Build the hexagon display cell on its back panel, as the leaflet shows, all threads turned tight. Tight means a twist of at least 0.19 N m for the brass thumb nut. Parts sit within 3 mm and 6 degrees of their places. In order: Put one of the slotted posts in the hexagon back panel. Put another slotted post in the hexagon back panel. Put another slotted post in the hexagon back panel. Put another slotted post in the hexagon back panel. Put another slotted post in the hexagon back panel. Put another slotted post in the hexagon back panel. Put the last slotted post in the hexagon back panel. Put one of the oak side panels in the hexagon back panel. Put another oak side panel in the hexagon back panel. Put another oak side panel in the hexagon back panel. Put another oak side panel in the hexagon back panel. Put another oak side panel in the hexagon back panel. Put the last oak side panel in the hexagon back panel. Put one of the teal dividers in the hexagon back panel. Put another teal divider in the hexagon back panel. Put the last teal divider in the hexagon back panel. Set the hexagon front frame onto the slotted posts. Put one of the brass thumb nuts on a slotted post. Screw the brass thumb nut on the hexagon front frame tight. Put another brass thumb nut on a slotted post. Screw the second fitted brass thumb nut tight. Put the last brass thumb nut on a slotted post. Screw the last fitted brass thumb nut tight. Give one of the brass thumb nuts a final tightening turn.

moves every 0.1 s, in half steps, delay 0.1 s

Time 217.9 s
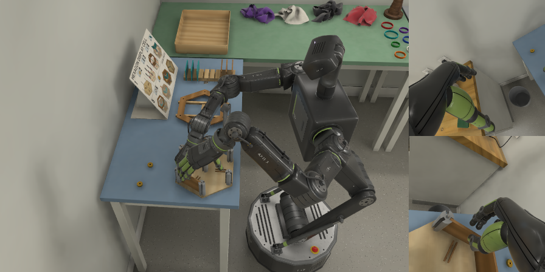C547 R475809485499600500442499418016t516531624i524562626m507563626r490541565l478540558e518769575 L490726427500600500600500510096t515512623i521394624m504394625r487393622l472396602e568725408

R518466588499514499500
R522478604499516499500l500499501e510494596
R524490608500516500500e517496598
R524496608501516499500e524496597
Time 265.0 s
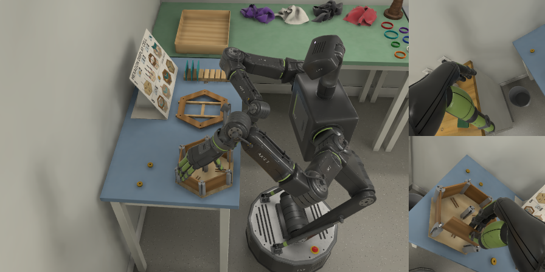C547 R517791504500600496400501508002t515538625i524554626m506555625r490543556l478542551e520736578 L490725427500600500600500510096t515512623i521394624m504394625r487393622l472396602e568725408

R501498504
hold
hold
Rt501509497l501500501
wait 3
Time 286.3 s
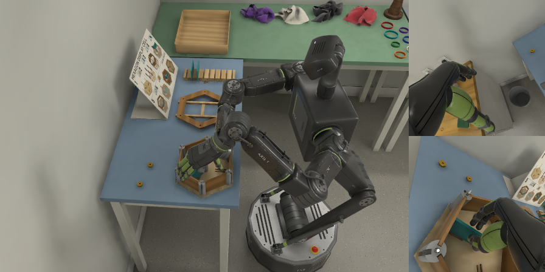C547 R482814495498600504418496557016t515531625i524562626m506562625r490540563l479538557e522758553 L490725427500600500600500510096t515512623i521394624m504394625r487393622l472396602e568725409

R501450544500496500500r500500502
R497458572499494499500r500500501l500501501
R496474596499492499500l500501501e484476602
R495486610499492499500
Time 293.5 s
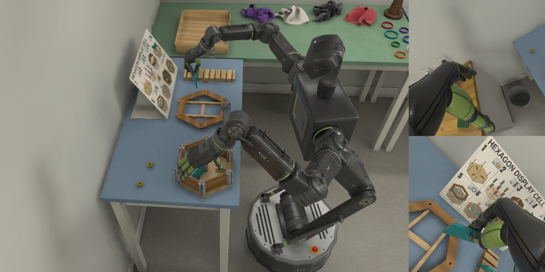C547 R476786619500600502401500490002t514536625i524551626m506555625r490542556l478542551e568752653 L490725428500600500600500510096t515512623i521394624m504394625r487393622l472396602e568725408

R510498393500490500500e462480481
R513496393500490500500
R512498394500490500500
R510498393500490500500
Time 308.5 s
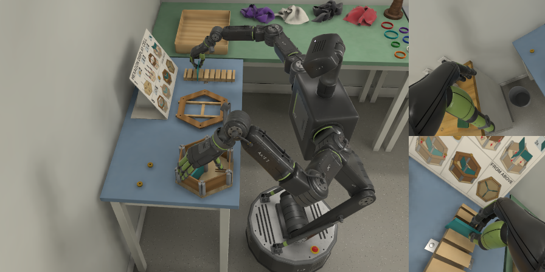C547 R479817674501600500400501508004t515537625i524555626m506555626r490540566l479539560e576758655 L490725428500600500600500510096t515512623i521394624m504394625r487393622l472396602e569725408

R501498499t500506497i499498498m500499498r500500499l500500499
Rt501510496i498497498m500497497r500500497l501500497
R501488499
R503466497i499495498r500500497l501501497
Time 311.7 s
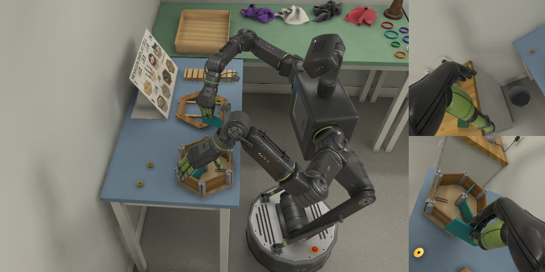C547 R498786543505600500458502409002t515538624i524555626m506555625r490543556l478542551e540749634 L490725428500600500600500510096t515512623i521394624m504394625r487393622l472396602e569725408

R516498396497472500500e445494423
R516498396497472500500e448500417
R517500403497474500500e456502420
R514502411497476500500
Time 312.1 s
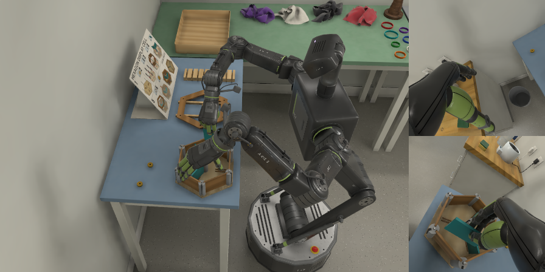C547 R501786519506600500478502402002t515538624i524555626m506555625r490543556l478542551e528747617 L490725428500600500600500510096t515512623i521394624m504394625r487393622l472396602e569725408

R511512431497480500500
R509520452499486501500
R506524475499494501500
R504524493
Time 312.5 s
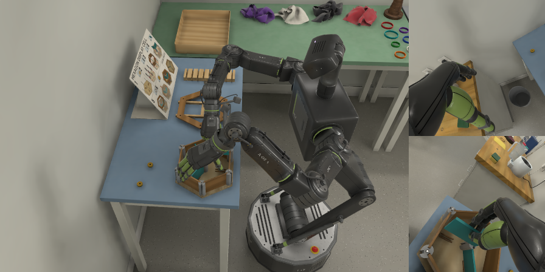C547 R503790505506600500491501400002t515538624i524555626m506555625r490543556l478542551e521749602 L490726427500600500600500510096t515512623i521394624m504394625r487393622l472396602e569725408

R501518504
R501506504
hold
hold
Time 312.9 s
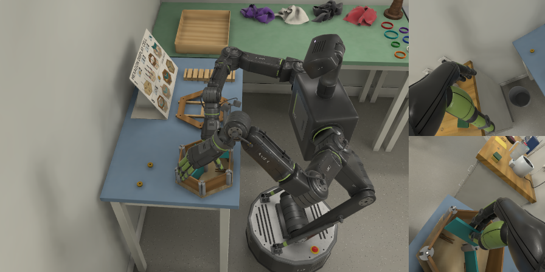C547 R503793505506600500491500400002t515538624i524555626m506555625r490543556l478542551e521751602 L490725428500600500600500510096t515512623i521394624m504394625r487393622l472396602e569725408

hold
hold
Rl501500501
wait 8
R503500503497498500500
R503506503494496500500
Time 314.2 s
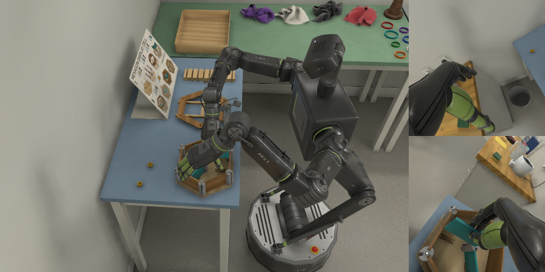C547 R503793505506600500491500400002t515538624i524555626m506555625r490543556l479542551e521751602 L490725427500600500600500510096t515512623i521394624m504394625r487393622l472396602e569725408

R503508503493496501500
R503506503494496503500
R503504503
R504506501
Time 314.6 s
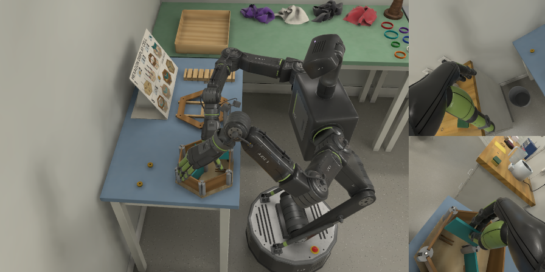C547 R503795505505600496494496400002t515538624i524555626m506555625r490543556l479542551e521754603 L490725428500600500600500510096t515512623i521394624m504394625r487393622l472396602e569725408

R503506503
R500504503
R497504503
R499506501
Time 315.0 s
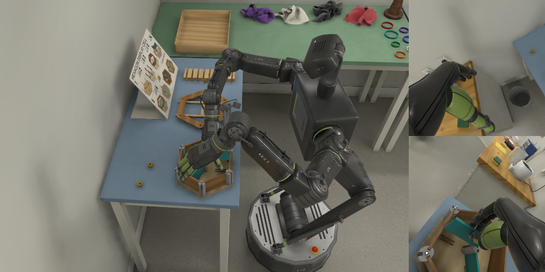C547 R503796505505600496494496400002t515538624i524555626m506555625r490543556l479542551e521755604 L490725427500600500600500510096t515512623i521394624m504394625r487393622l472396602e569725408

R501506501
R503506503
R503504503
hold
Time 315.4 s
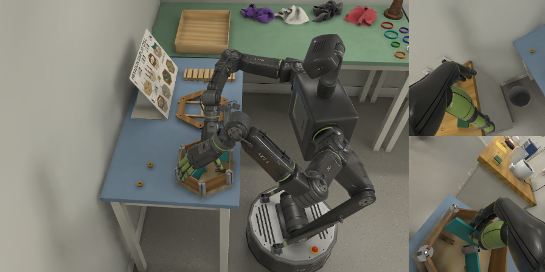C547 R503798505505600496494496400002t515538624i524555626m506555625r490543556l479542551e521756603 L490725427500600500600500510096t515512623i521394624m504394625r487393622l472396602e569725408

hold
R507506502500500506500
R511518500500500511500e501496504
R510532502
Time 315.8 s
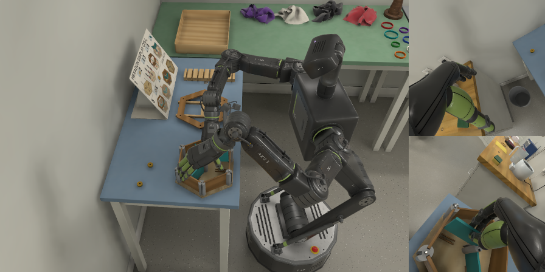C547 R503799505503600496494496400002t515538624i524555626m506555625r490543556l479542551e521756604 L490725427500600500600500510096t515512623i521394624m504394625r487393622l472396602e569725408

R506542503
R503548503
R500544503
R501534501
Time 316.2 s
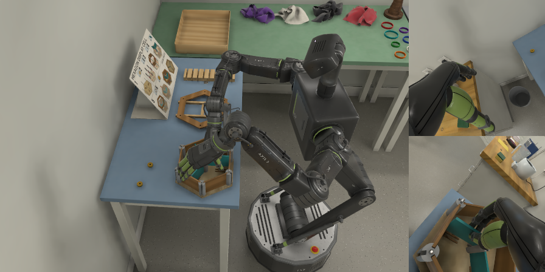C547 R504808505500600496494496400002t515538624i524555626m506555625r490543556l479542551e522759604 L490725427500600500600500510096t515512623i521394624m504394625r487393622l472396602e569725408

R503522503
R503514503
R501510501
R501510501
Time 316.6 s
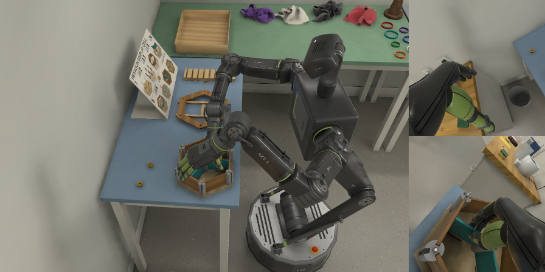C547 R504814505500600496494496400002t515538624i524555626m506555625r490543556l479542551e522763604 L490725427500600500600500510096t515512623i521394624m504394625r487393622l472396602e569725408

R501508501
hold
R503498503
hold
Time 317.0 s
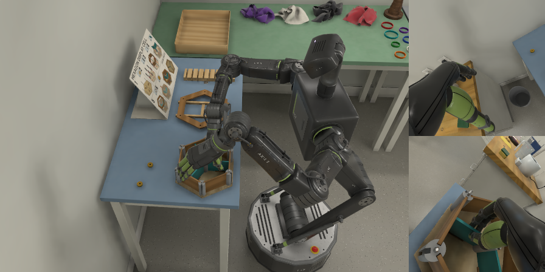C547 R504816505500600496494496400002t515538624i524555626m506555625r490543556l479542551e522764604 L490725427500600500600500510096t515512623i521394624m504394625r487393622l472396602e569725408

hold
Rt501506498i499497499m500497498l500499501
Rt500502500i500499500m500499500l500500501
Rt500499500i500501500m500501500l500501500
Rt500497500i500503500m500503500l500501500
Rt500495500i500505500m500505500
Rt500484500i500517500m500516500r500499502l501498503
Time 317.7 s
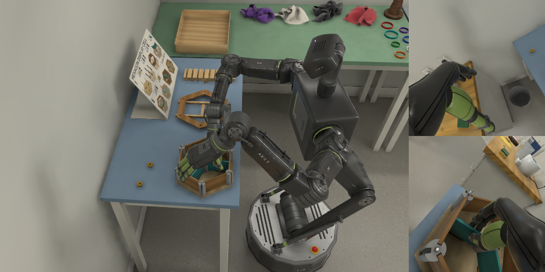C547 R504816505500600496494496400007t515535625i524557626m506557625r490543556l478542552e522764604 L490725427500600500600500510096t515512623i521394624m504394625r487393622l472396602e569725408

Rt500475500i500521500m500525500r500498506l500499503
Rt500480500i500517500r500499504l501498505
Ri500512499l500499504
Rr500500502l500499504
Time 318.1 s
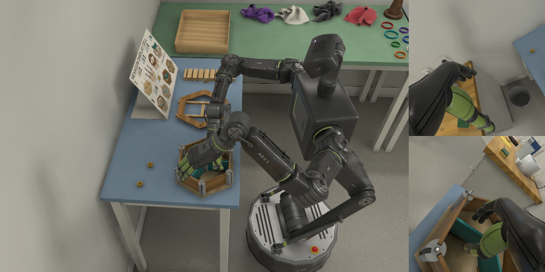C547 R504816505500600496494496400052t515512625i524578626m506581626r490541561l479540556e522764604 L490725427500600500600500510096t515512623i521394624m504394625r487393622l472396602e569725408

Rl500500502
Ri500501500m501500500r500500502
R501494501r500500502l501500501
R501478501r500500502
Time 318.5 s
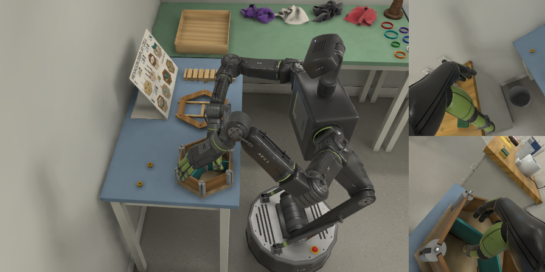C547 R504816505500600496494496400058t515510625i524583625m506583626r490541563l478539559e522764604 L490725427500600500600500510096t515512623i521394624m504394625r487393622l472396602e569725408

R501458507e499474501
R502450531500502500500r500499501
R502454559501506499500r500499501
R501468588501512499500
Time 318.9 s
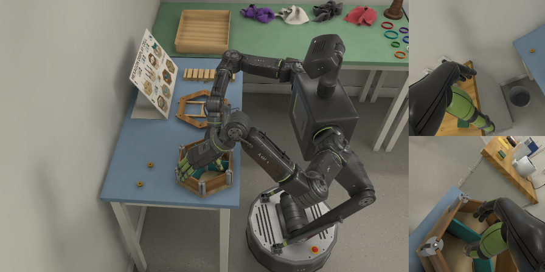C547 R504808509500600496493496400058t515510625i524583625m507583626r490541565l479539560e523759607 L490726427500600501600500510096t515512623i521394624m504394625r487393622l472396602e569725408

R501482605501514499500r500500501
R500492612501514499500e552494586
R501496610503514497500e558494580
R501498610504514499500e562496576
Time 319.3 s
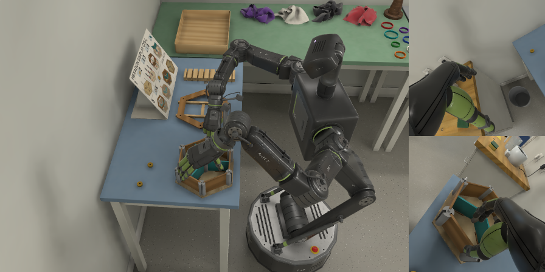C547 R503804531501600497483497402057t515510625i524583625m507583626r490540566l479539560e532757625 L490725428500600500600500510096t515512623i521394624m504394625r487393622l472396602e569725408

R501500610504514499500e568500570
R501500610503514497500e571502565
R498498610501514499500e573500558
R498498610503514500500
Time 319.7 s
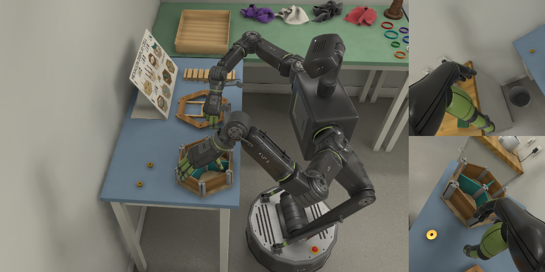C547 R503804555502600498472499404057t515510625i524583625m507583626r490540566l479539560e547757641 L490725428500600500600500510096t515512623i521394624m504394625r487393622l472396602e569725408

R501498610504514499500
R501498610504514499500
R500498609503514497500
R500498609501514499500
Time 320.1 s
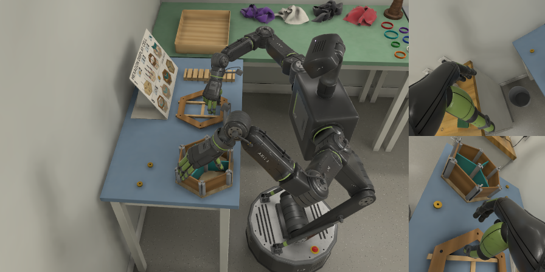C547 R503804580502600500462501408057t515510625i524583625m507583626r490540566l479539560e564757651 L490725428500600500600500510096t515512623i521394624m504394625r487393622l472396602e569725408

R500498609503514500500
R501500610504514499500
R500502609504514499500
R500510609504514499500
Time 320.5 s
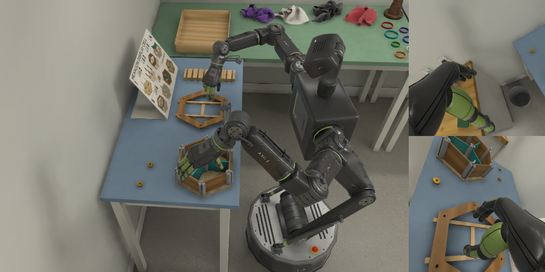C547 R502804604503600501452503412057t515510625i524583625m507583626r490540566l479539560e577757656 L490725428500600500600500510096t515512623i521394624m504394625r487393622l472396602e569725408

R500520603503514500500
R500540581503512500500
R502558554503508500500
R501562524
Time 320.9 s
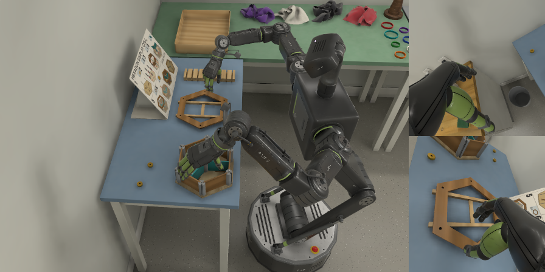C547 R502813625503600503444504418057t515510625i524583625m507583626r490540566l479539560e585757657 L490725428500600500600500510096t515512623i521394624m504394625r487393622l472396602e569725408

R501556507
R501544499
R503530497
R503514497
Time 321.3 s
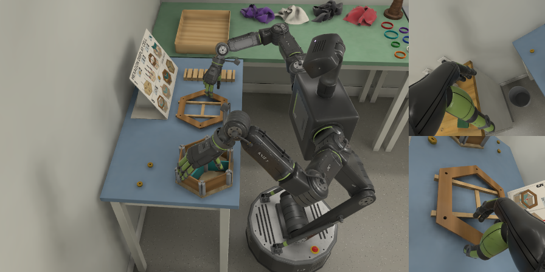C547 R502823626503600503443505418057t515510625i524583625m507583626r490540566l479539560e584758657 L490725428500600500600500510096t515512623i521394624m504394625r487393622l472396602e568725408

hold
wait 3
R501496499
R501496496
hold
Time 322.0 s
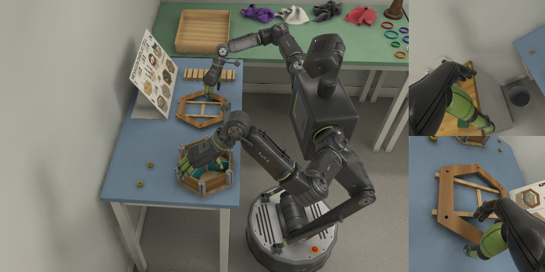C547 R502824626503600503443505418057t515510625i524583625m507583626r490540566l479539560e583758657 L490725428500600500600500510096t515512623i521394624m504394625r487393622l472396602e569725408

hold
hold
R501510499t500504500i500495500m500495500
R501524499
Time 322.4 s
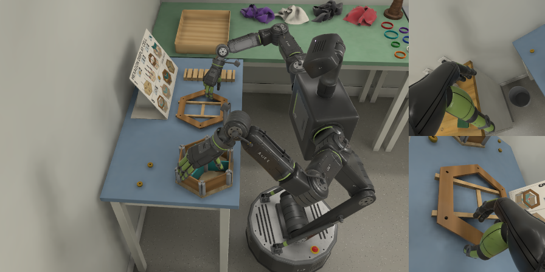C547 R502825626503600503443505418056t515511625i524582625m507581626r490540566l479539560e583758657 L490725428500600500600500510096t515512623i521394624m504394625r487393622l472396602e569725408

R503524500t500504500i500495500m500495500
R503516500t500504500i500495500m500495500
R503508500t500504500i500495500m500494500
Rt500504500i500495500m500494500
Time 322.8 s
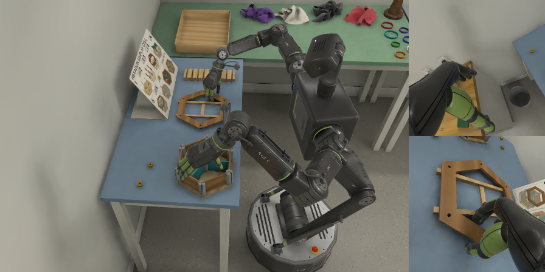C547 R502830626503600503443505418043t515516625i524575625m507574626r490540566l479539560e582759657 L490725428500600500600500510096t515512623i521394624m504394625r487393622l472396602e569725408

Rt500505500i500495500m500494500
Rt500505500i500495500m500494500
Rt500505500i500495500m500499500
Rt500506499i500495500
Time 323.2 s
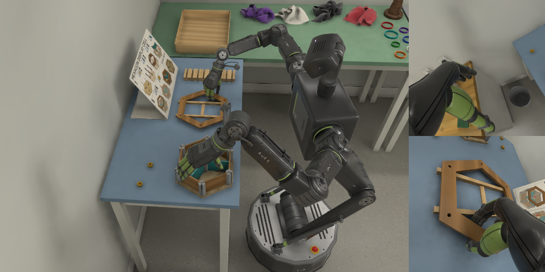C547 R502830626503600503443504418033t515521625i524570625m507569626r490540566l479539560e582759657 L490725428500600500600500510096t515512623i521394624m504394625r487393622l472396602e569725408

Rt500503499i500495500
Rt500507499i499497500m500496499
Rt501518496i499492498m499490497r500500497l500500498
R501494499t502528491i498487495m499486494
R501476499t503530489i498485494m499486494r500500497l501500497
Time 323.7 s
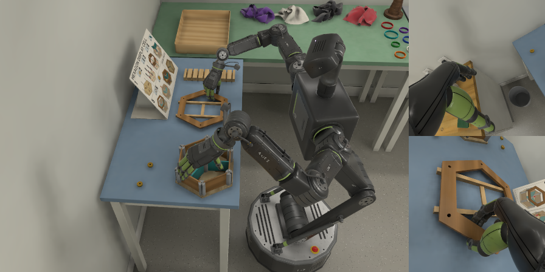C547 R502829626503600503443504418028t515524624i524567625m506567625r490540564l479539558e582759657 L490725428500600500600500510096t515512623i521394624m504394625r487393622l472396602e569725408

R501456499t503531489i498485495m499485494r500500497
R501434496l501500498
R502416493t503529490i498483495r500500497l500500498
R502404479r500500497l500500498
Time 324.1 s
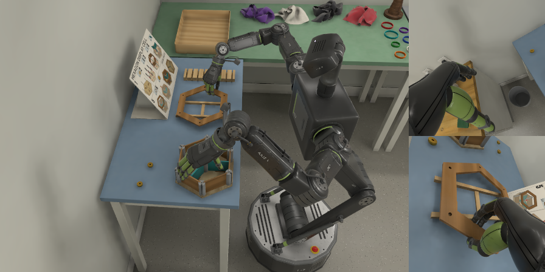C547 R502819625503600504443505418027t515526624i524568625m506568625r490540561l479539556e584758657 L490725428500600500600500510096t515512623i521394624m504394625r487393622l472396602e569725408

R502402462
R504414438497500500500r500501497l500501498
R504434418496500501500
R504456404
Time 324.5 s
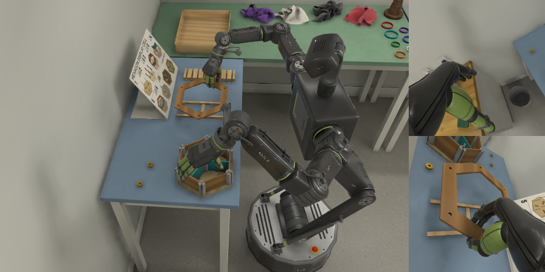C547 R502799613503600503443504418027t515526624i524568625m506568625r491541558l479540553e583756657 L490725428500600500600500510096t515512623i521394624m504394625r487393622l472396602e569725408

R506474397r499501499l500501498
R507486393497500503500e461494491 Le500502500
R506492391
R506494391496500504500t502528491r500501499l500501499
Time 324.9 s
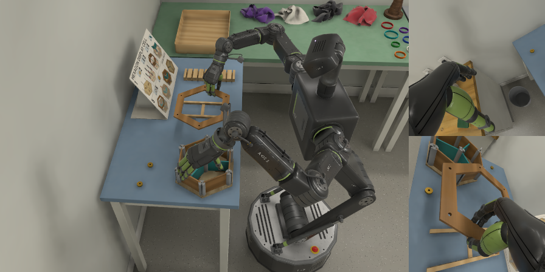C547 R503796593502600502443503418027t515526624i524568625m506568625r490542557l478541551e576756656 L490725428500600500600500510096t515512623i521394624m504394625r487393622l472396602e569725408

R507500393
R506498394496500501500
R505496393
R507496393497500503500e426488458
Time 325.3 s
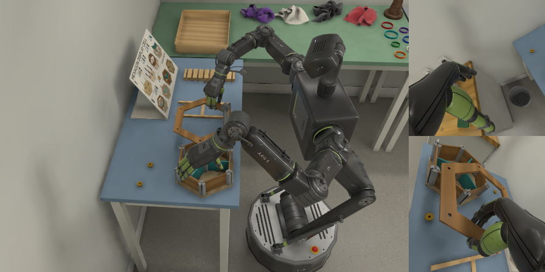C547 R504796569501600501443501418027t515525624i524567625m506567625r490542556l478542551e563756651 L490725428500600500600500510096t515512623i521394624m504394625r487393622l472396602e568725408

R507496393496500504500
R507498393
R506500397496502501500
R506502405
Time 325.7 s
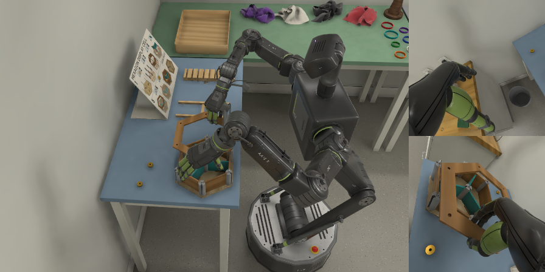C547 R505796546500600499443500418027t515525624i524567625m506567625r490542556l478542551e546754640 L490725428500600500600500510096t515512623i521394624m504394625r487393622l472396602e569725408

R506504417497500503500
R505514439
R503522463497500503500e478506471
R503524483
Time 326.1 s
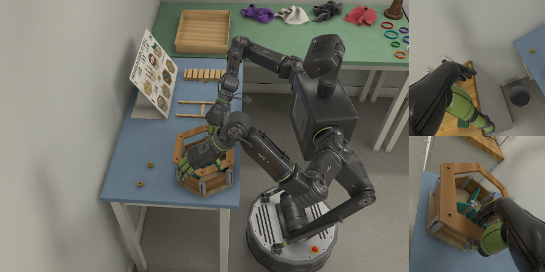C547 R506799529499600499443499418027t514525624i524567625m506567625r490542556l478542551e534754627 L490726427500600500600500510096t515512623i521394624m504394625r487393622l472396602e569725408

R503520497
R503512503
hold
hold
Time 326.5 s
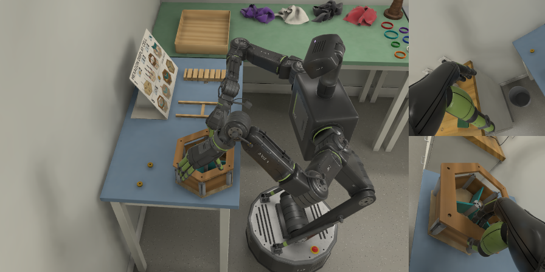C547 R506803528499600498443498418027t514525624i524567625m506567625r490542556l478542551e532756625 L490725428500600500600500510096t515512623i521394624m504394625r487393622l472396602e569725408

hold
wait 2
R501498504
hold
hold
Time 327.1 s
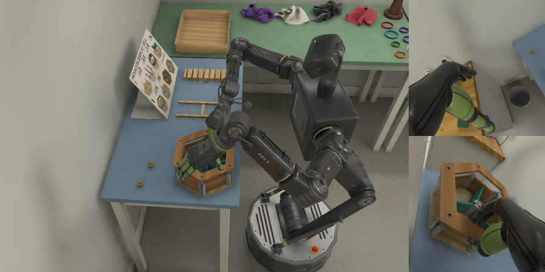C547 R505803528499600498443498418027t514525624i524567625m506567625r490542556l478542551e533756625 L490725428500600500600500510096t515512623i521394624m504394625r487393622l472396602e569725408

hold
Rt504529490r500501500l501498502
hold
Rl501498502
Rl501498502
hold
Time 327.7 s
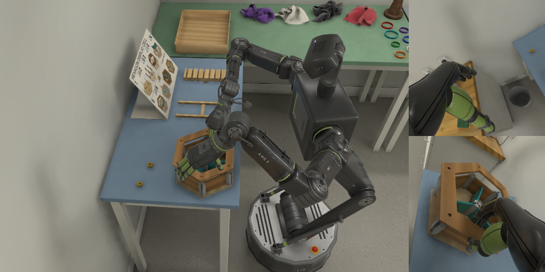C547 R506803528499600498443498418027t515525624i524567625m506567625r490543556l479539553e533756626 L490725428500600500600500510096t515512623i521394624m504394625r487393622l472396602e569725408

Rt503529490l501499502
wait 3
R503500500
R503504500
R503508500
R503506500
